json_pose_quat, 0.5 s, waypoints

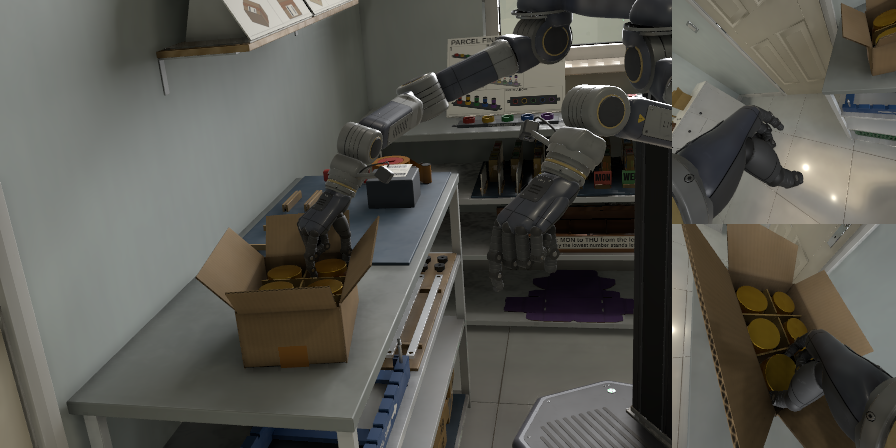R 678 66 96, -1 0 -100, 93 36 -1, 38, tips 14 10 124, 14 81 125, 6 45 63, -10 43 56, -22 42 51. L 500 498 209, 0 -1 -100, -98 -22 0, 51, tips 15 -2 125, 15 -92 126, 6 -44 74, -10 -40 66, -21 -39 60. Base. Camera 970 1434 668, -21 -92 -33, -96 26 -11
{"right": {"position": [0.678, 0.066, 0.096], "rotation": [0.006, -0.566, -0.824, 0.002], "gripper": 0.038, "thumb": [0.014, 0.010, 0.124], "index": [0.014, 0.081, 0.125], "middle": [0.006, 0.045, 0.063], "ring": [-0.010, 0.043, 0.056], "little": [-0.022, 0.042, 0.051]}, "left": {"position": [0.500, 0.498, 0.209], "rotation": [0.001, 0.781, -0.624, 0.003], "gripper": 0.051, "thumb": [0.015, -0.002, 0.125], "index": [0.015, -0.092, 0.126], "middle": [0.006, -0.044, 0.074], "ring": [-0.010, -0.040, 0.066], "little": [-0.021, -0.039, 0.060]}, "base": [0.000, 0.000, 0.000]}

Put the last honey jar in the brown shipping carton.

{"right": {"position": [0.678, 0.065, 0.092], "rotation": [0.000, -0.569, -0.822, 0.000], "gripper": 0.023, "thumb": [0.017, 0.047, 0.116], "index": [0.019, 0.045, 0.116], "middle": [0.006, 0.044, 0.063], "ring": [-0.011, 0.042, 0.056]}, "left": {"rotation": [0.003, 0.777, -0.629, 0.003], "gripper": 0.052, "thumb": [0.015, -0.001, 0.125], "middle": [0.006, -0.043, 0.073], "ring": [-0.010, -0.041, 0.066], "little": [-0.021, -0.039, 0.059]}}
